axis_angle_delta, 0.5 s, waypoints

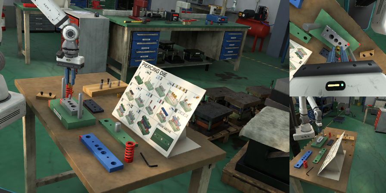R 201 -311 164, -1 -1 -100, -11 99 -1, 15. Base. Camera -962 -976 652, 90 24 -37, 30 -95 11

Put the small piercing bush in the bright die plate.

position: 1.5 1.1 -7.0; rotation: 0.52 -0.85 -0.09 0.4; gripper: 0.0
base: 0.0 0.0 0.0
